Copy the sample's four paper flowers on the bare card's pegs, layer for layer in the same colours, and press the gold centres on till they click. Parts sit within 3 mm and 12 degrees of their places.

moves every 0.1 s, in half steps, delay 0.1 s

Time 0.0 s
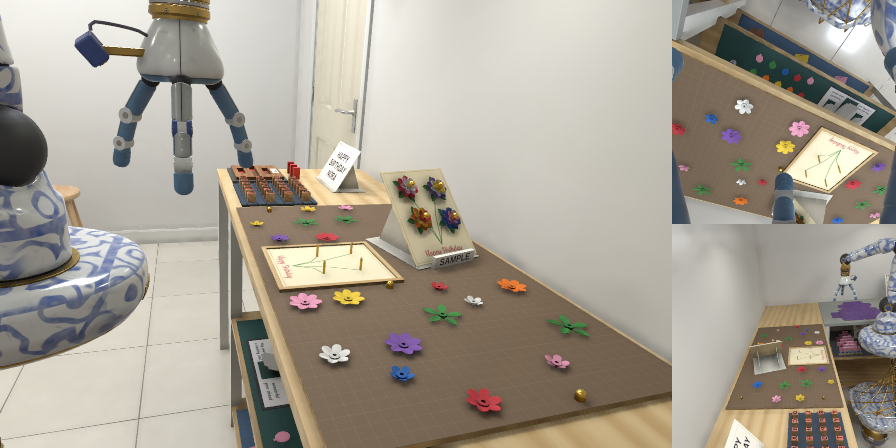C519 R461528380500600500471500596142t500418647i571541647m429541647e384449402

hold
B503502500
B509508500
B519516500
B528523500
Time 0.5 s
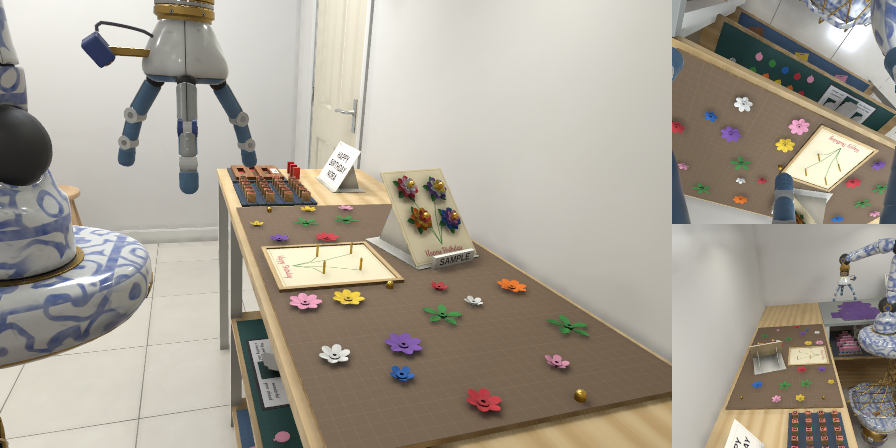C519 R464528384501600500471500596142t500418647i571541647m429541647e387449406

B535529500
B540534500
B544537501
B545538501
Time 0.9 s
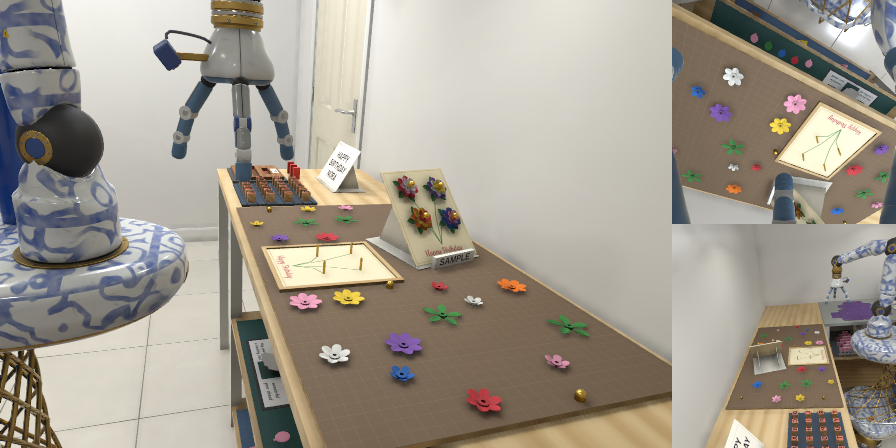C519 R476528402501600500471500596142t500418647i571541647m429541647e399449424

B545537500
B542535500
B537531500
B530525500
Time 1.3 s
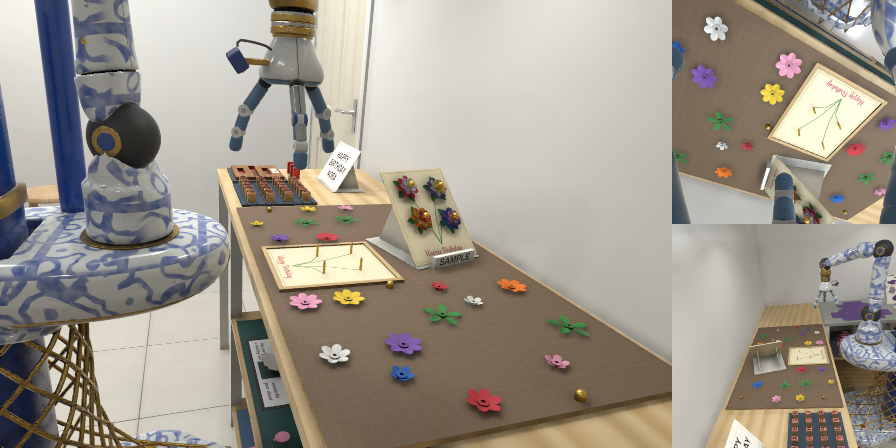C519 R489528422500600500471500596142t500418647i571541647m429541647e412449444

B522519500
B513511500
hold
B501501500
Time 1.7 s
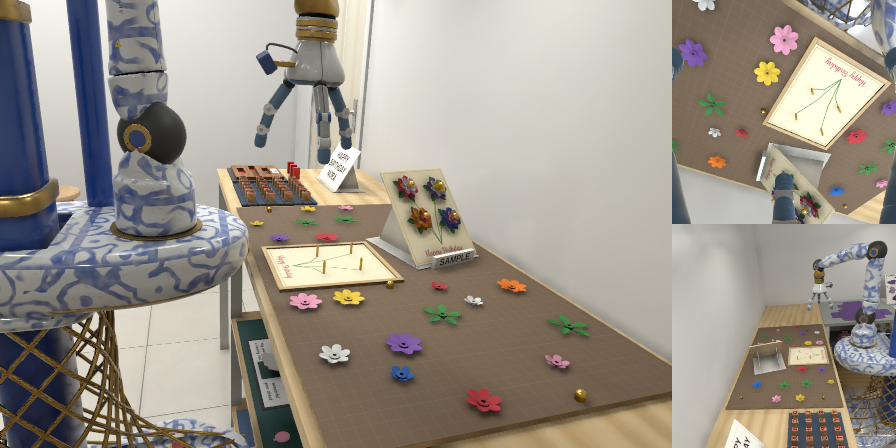C519 R494528429500600500471500596142t500418647i571541647m429541647e417449451

B501502500
B503504500
B505506500
B506507500
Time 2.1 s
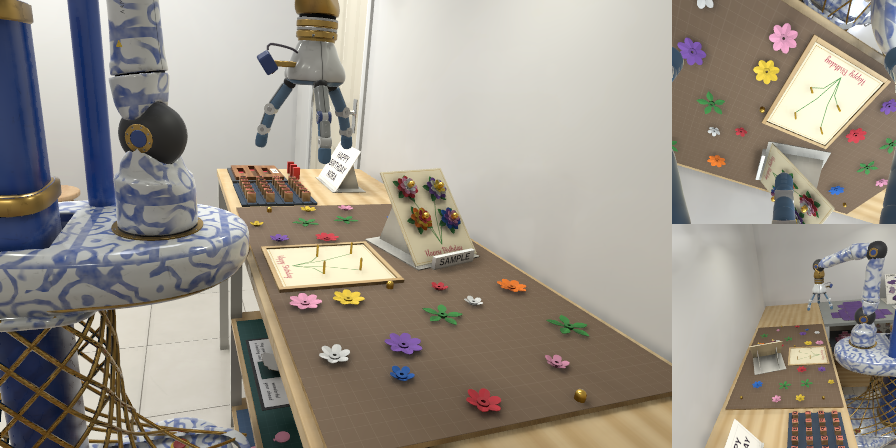C519 R494528430500600500471500596142t500418647i571541647m429541647e417449453

B506507500
B506508500
B506508500
B506507500
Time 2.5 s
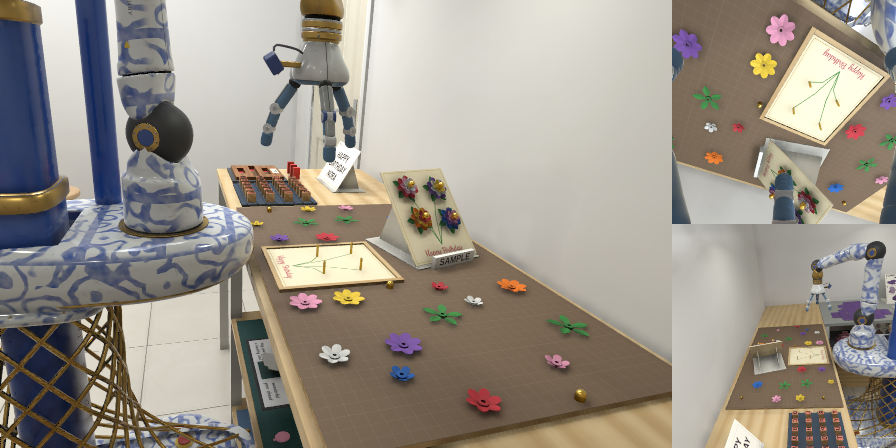C519 R496528434500600500471500596142t500418647i571541647m429541647e419449457

B506506500
B505506500
B504505500
B502503500
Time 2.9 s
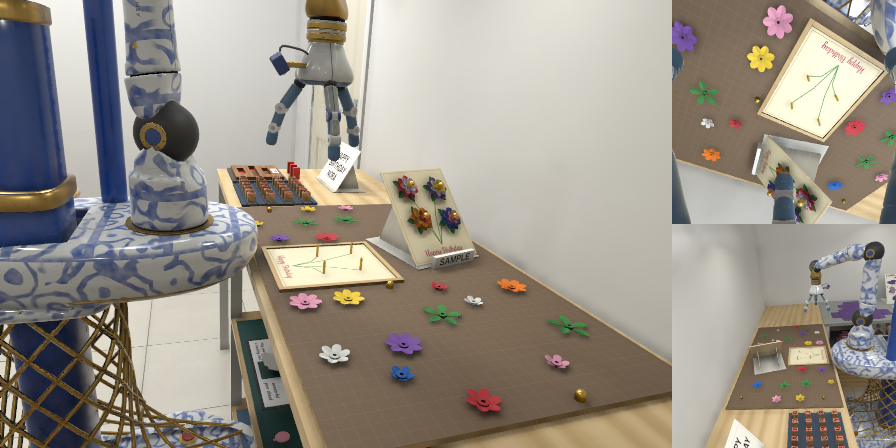C519 R497528438500600500471500596142t500418647i571541647m429541647e420449460

hold
hold
hold
hold
R504504498t500503500i497499500m503498500
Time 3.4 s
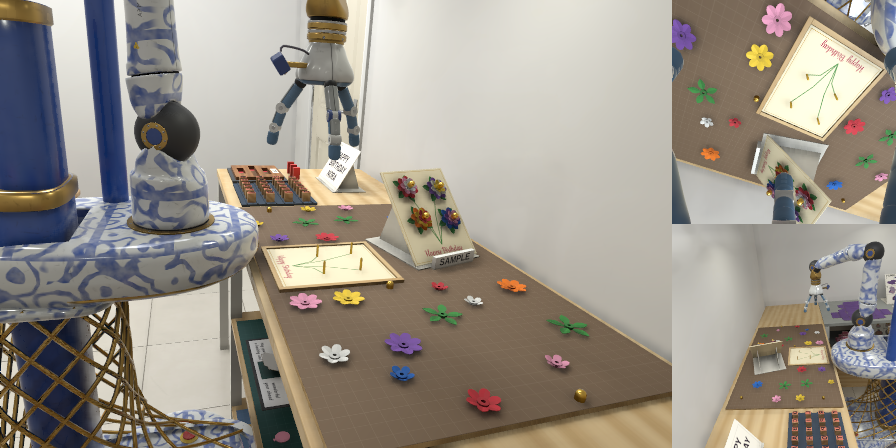C519 R497528438500600500471500596142t500418647i571541647m429541647e420449460

R510508498500502500500t500509500i493496500m507496500
R515514498500504500500t500512500i490494500m510494500
R521518498500504500500t500510500i491494500m509495500
R529526494500506500500t500507500i491495500m509495500
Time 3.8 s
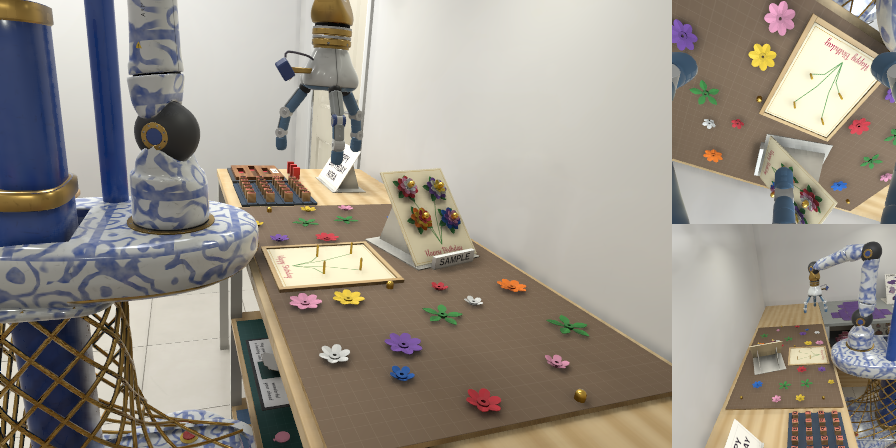C519 R500531437500600500473500596123t500430647i560535647m440535647e424449460

R538534494500508500500t500506500i491495500m509495500
R545540492500512500500t500505500i491495500m509495500
R549546491499514499500t500506500i491495500m509495500
R555550491499518499500t500507500i491495500m509495500
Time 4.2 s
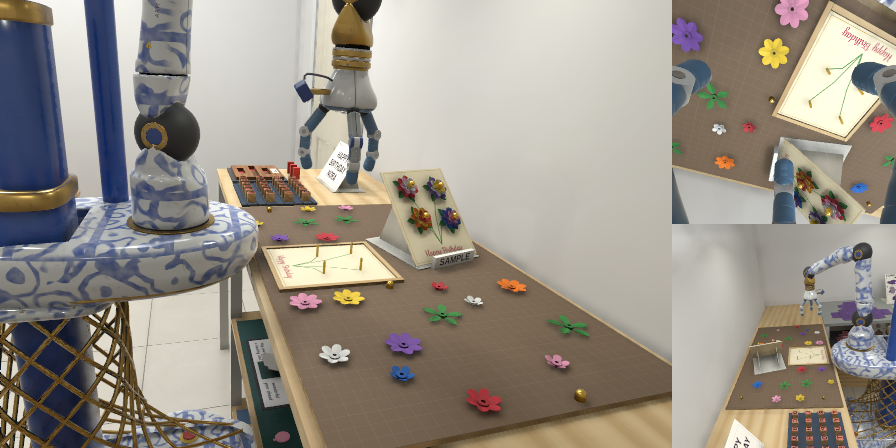C519 R508538436500600500479500598104t500437647i551529647m449529647e433449459

R556552492501520499500t500508500i491495500m509494500
R559554492501524499500t500508500i490494500m510494500
R559554489499526499500t500508500i496498500m504498500
R559554489499526499500t500508500i496497500m504498500
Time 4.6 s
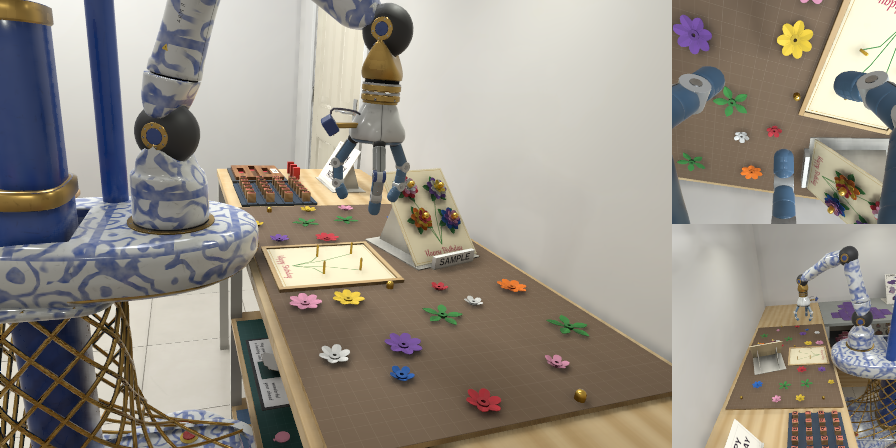C519 R522551434499600500498500600079t500448647i540523647m460523647e453453457

R559554489499526499500t500508500i497498500m503498500
R559552489499528499500t500504500
R560552490500526497500t500505500
R559554492500524497500t500504499i494497499m506497499
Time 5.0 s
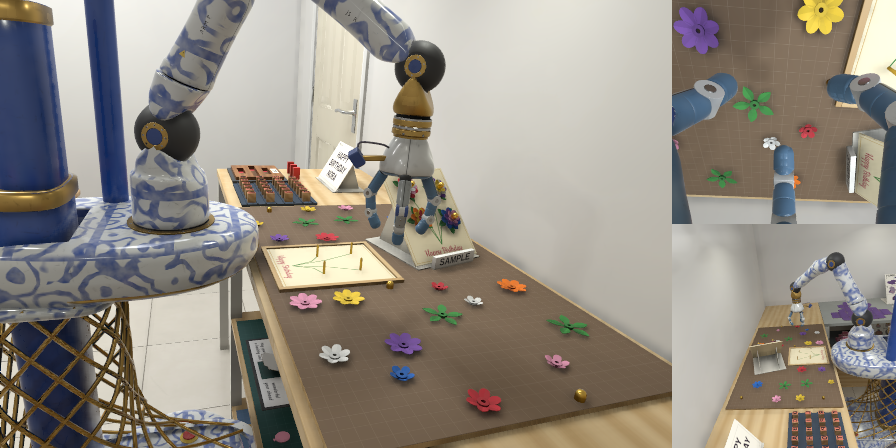C519 R533562432499600500515500599071t500455647i537521647m463521647e465458456

R559554489499522499500t500502499i499500499m501500499
R558550490499520499500t500501500
R553548492500516497500i502501500m498501500
R545542492501512499500
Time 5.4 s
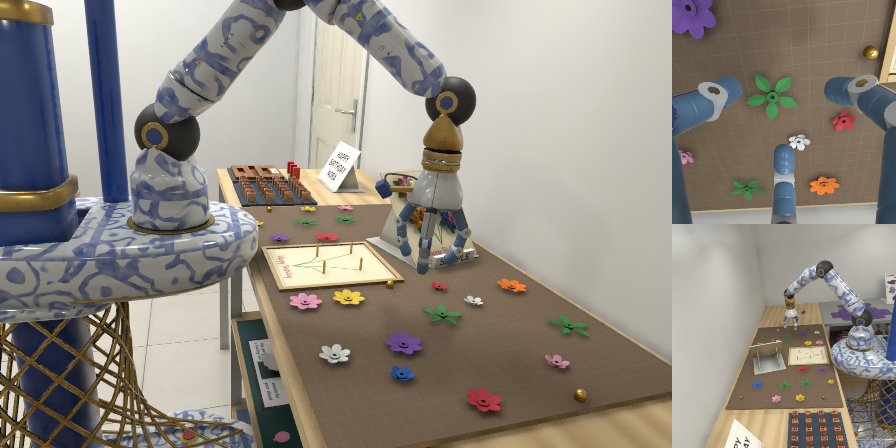C519 R547574430499600500532500595067t500458647i536521646m464521646e482470454

R539536493501510499500
R532528494499508499500
R525522496
R518516498499504499500
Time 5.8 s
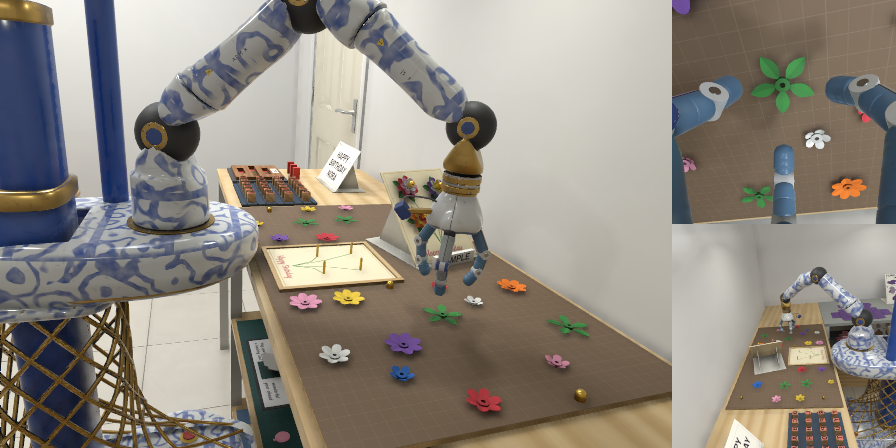C519 R555581429499600500537501593067t500458647i536521646m464521646e489477453

R511510497
R504504498
hold
hold
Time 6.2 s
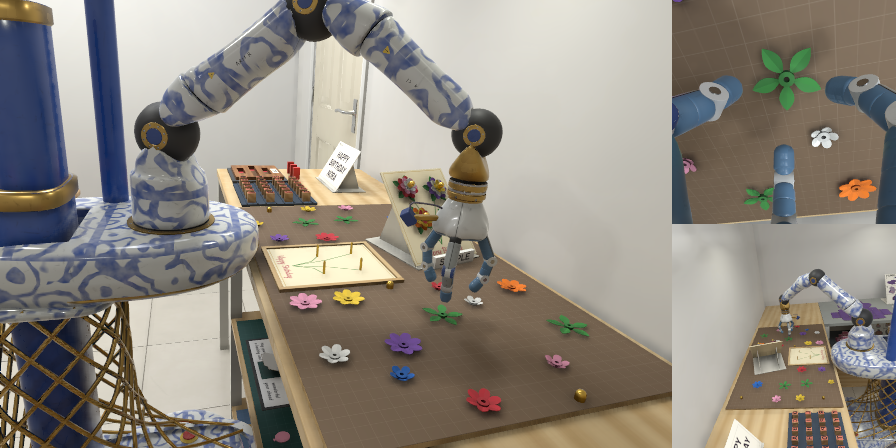C519 R556583428500600499538501592067t500458647i536521646m464521646e490478452

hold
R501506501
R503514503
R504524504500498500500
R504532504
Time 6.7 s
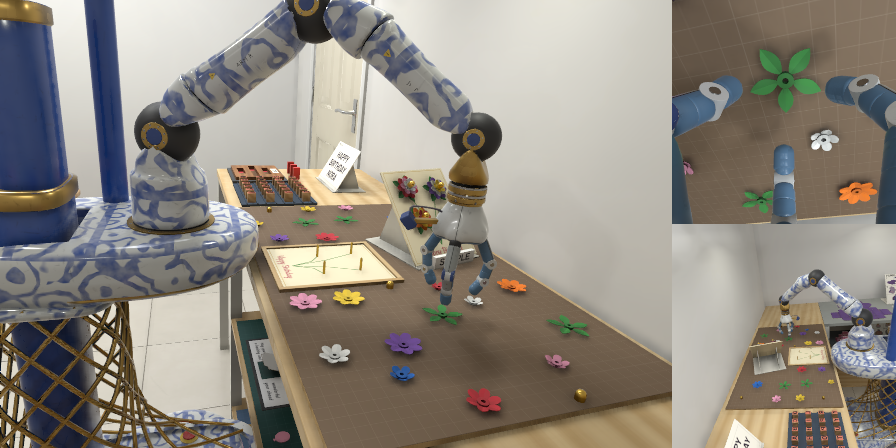C519 R557585429500600499538501593067t500458647i536521646m464521646e491480452

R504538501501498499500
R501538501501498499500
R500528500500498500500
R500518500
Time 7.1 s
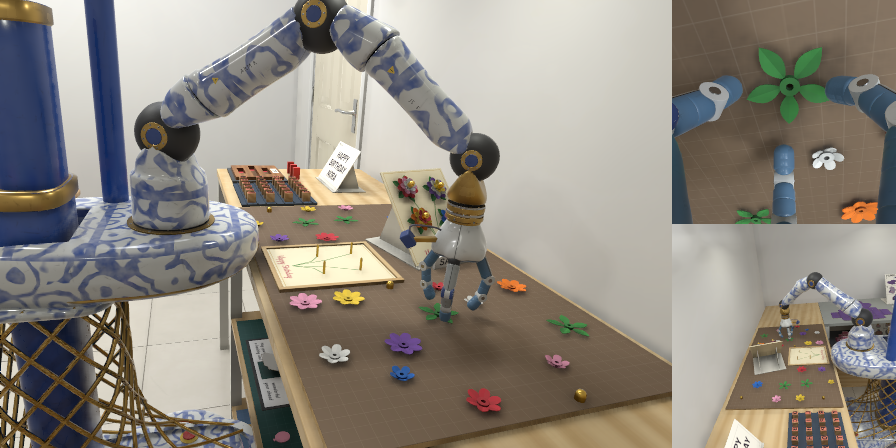C519 R557593429500600500536500593067t500458647i536521646m464521646e494484451

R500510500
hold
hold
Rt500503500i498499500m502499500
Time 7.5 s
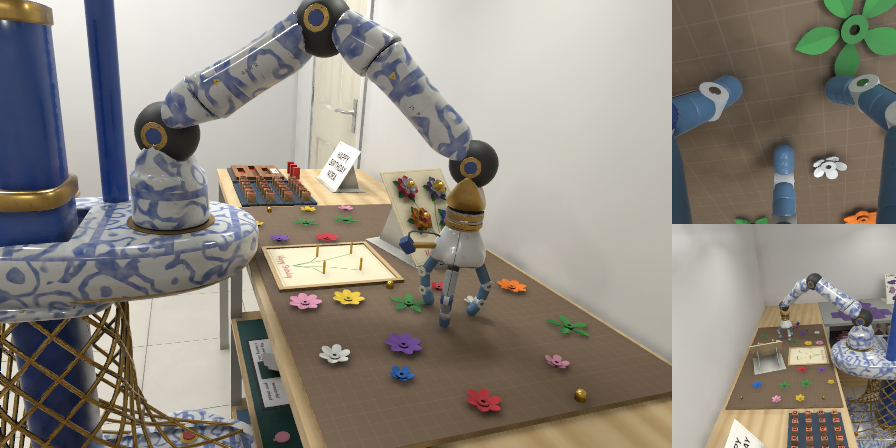C519 R557594429500600500536500593067t500458647i536521646m464521646e495484451

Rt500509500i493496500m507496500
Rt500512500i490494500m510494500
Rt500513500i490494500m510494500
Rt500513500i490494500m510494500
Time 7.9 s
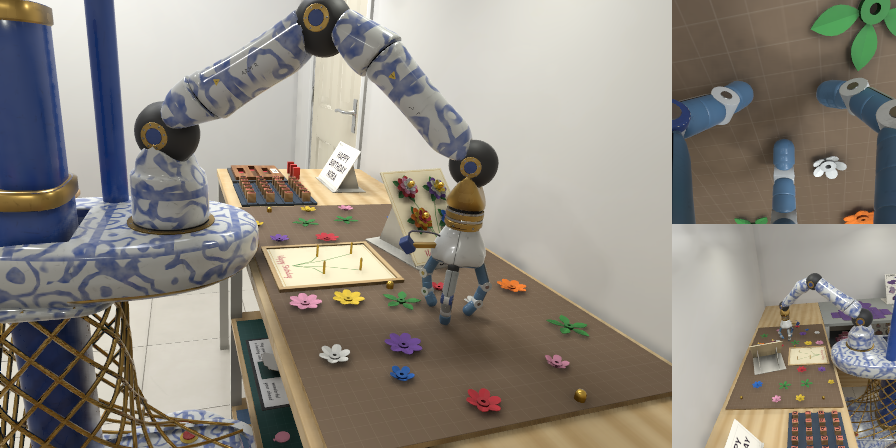C519 R557594429500600500536500593045t500470647i527516646m473516646e495484451

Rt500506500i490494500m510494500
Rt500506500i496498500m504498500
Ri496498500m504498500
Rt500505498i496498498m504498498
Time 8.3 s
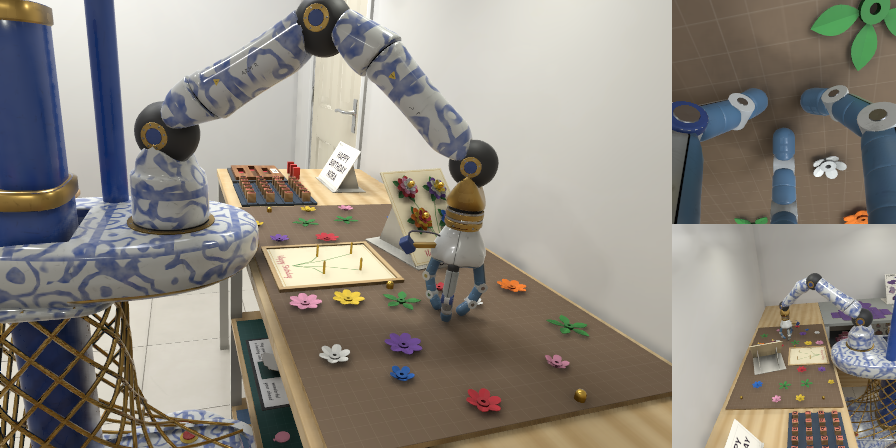C519 R557594429500600500536500593028t500479647i520511647m480511647e495484451

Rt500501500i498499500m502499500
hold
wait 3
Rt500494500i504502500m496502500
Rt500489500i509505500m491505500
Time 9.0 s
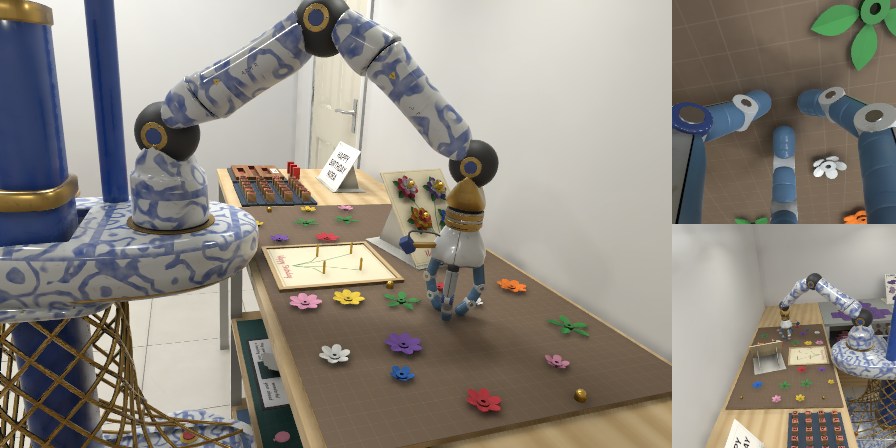C519 R557594429500600500536500593026t500479647i518511647m482511647e495484451

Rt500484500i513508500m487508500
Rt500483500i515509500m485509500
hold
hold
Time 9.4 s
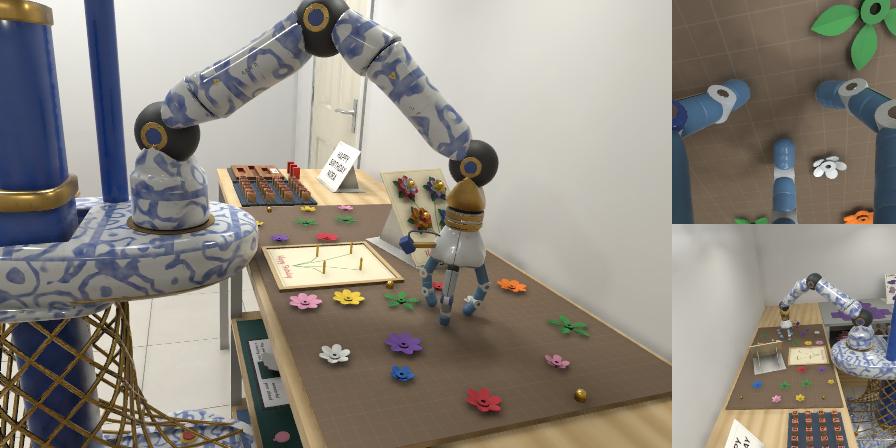C519 R557594429500600500536500593063t500460647i533520647m467520647e495484451

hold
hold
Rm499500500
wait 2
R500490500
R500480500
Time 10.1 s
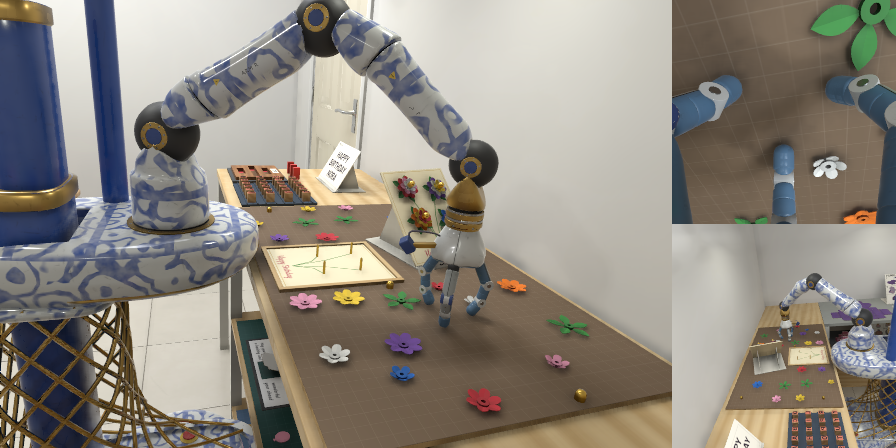C519 R557594429500600500536500593068t500458647i536521647m464521647e494484451

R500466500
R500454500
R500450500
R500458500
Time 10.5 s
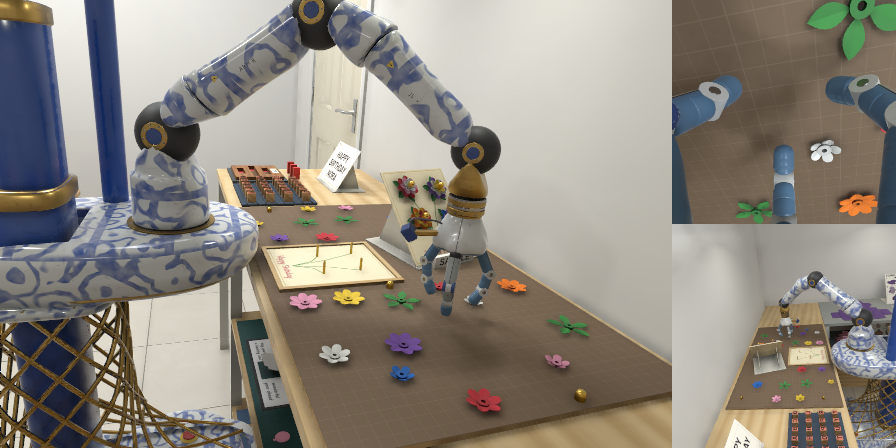C519 R557586429500600500536500593068t500458647i536521647m464521647e491480452

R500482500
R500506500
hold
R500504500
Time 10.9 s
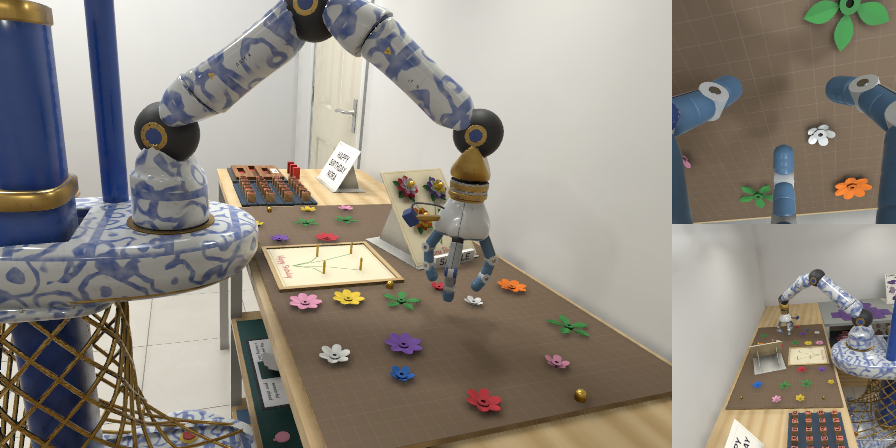C519 R557583429500600500536500593068t500458647i536521647m464521647e491479452

hold
hold
R499500501500504500500
R494500503500508500500
R489500506500514500500
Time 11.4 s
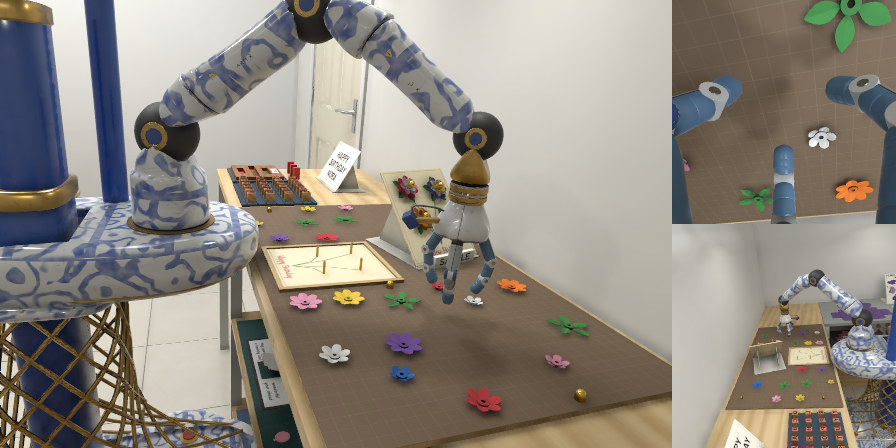C519 R557584429500600500537500593068t500458647i536521647m464521647e491479452

R486500506500518500500
R483500506500524500500
R482500508500530500500
R483500509500534500500e494492521
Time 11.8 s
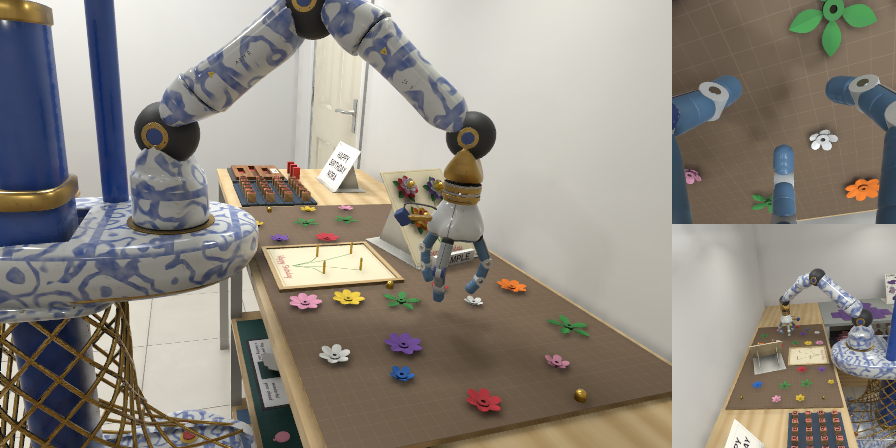C519 R554584431500600500552500586068t500458647i536521647m464521647e489477454

R483500509500536500500
R483498509500536500500
R485498508500536500500
R486500506500536500500
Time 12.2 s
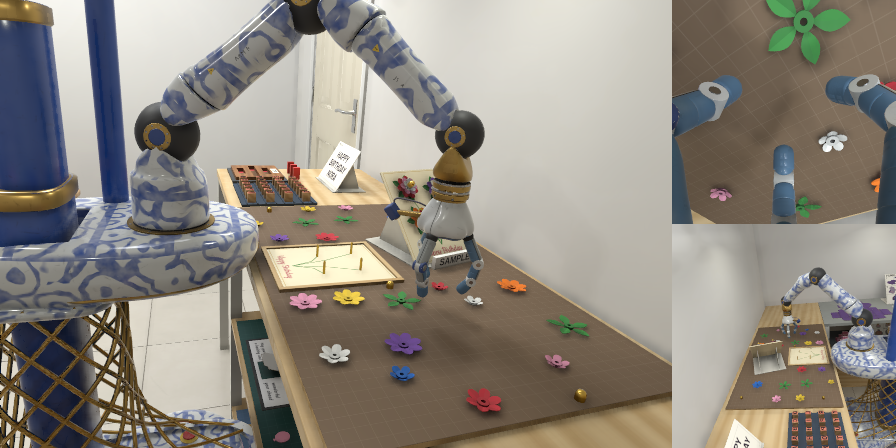C519 R550584433500600500572500569068t500458647i536521647m464521647e487475458

R488500508501536501500
R486500506501536501500
R486500506500536500500
R486500506499536501500
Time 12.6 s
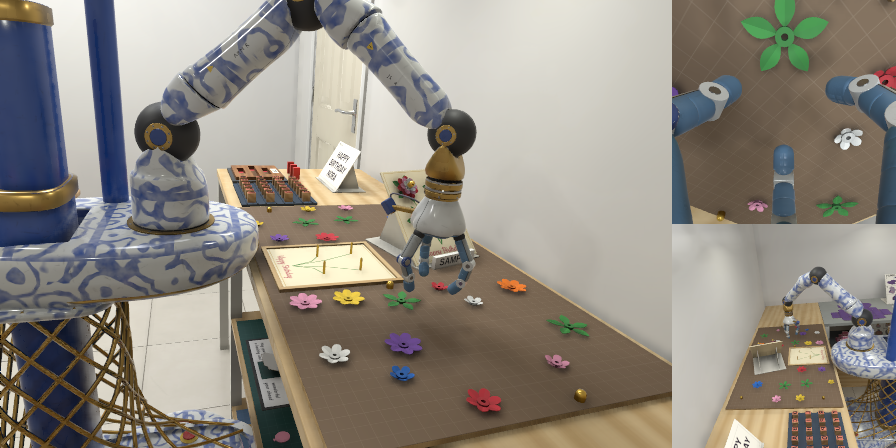C519 R547584434500600500588500547068t500458647i536521647m464521647e486474461

R486500506499536501500
R486500506500536500500
R482500508500536500500
R482500508500534500500
